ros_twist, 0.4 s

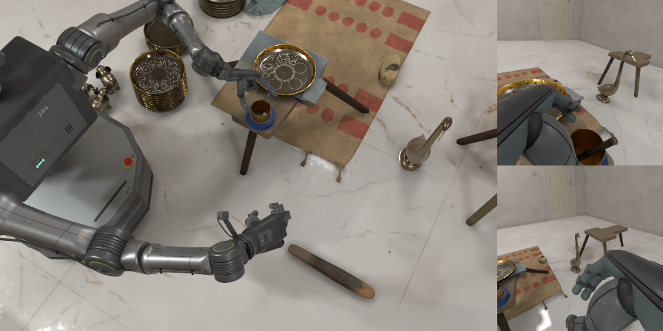R 781 146 616, -36 48 -80, 73 68 8, 32, tips 18 31 148, 28 80 149, 7 81 149, -12 48 79, -26 47 70. L 522 565 421, 61 -25 -76, -40 -92 -2, 94, tips 18 -2 148, 28 -121 149, 8 -108 149, -12 -48 75, -26 -47 69. Camera 934 -191 1732, -21 36 -91, 86 51 0

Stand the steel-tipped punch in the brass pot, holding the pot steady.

right_twist: {linear: {x: 0.000, y: 0.000, z: 0.000}, angular: {x: 0.00, y: 0.00, z: 0.00}}
right_gripper: {position: 0.032}
right_thumb: {thumb_x: 0.000, thumb_y: 0.000, thumb_z: 0.000}
right_index: {index_x: 0.000, index_y: 0.000, index_z: 0.000}
right_middle: {middle_x: 0.000, middle_y: 0.000, middle_z: 0.000}
right_ring: {ring_x: 0.000, ring_y: 0.000, ring_z: 0.000}
right_little: {little_x: 0.000, little_y: 0.000, little_z: 0.000}
left_twist: {linear: {x: -0.026, y: 0.011, z: 0.117}, angular: {x: 0.00, y: 0.00, z: 0.00}}
left_gripper: {position: 0.093}
left_thumb: {thumb_x: 0.000, thumb_y: 0.000, thumb_z: 0.000}
left_index: {index_x: 0.000, index_y: 0.007, index_z: 0.001}
left_middle: {middle_x: 0.000, middle_y: 0.000, middle_z: 0.000}
left_ring: {ring_x: 0.000, ring_y: 0.000, ring_z: 0.009}
left_little: {little_x: 0.002, little_y: 0.000, little_z: 0.004}
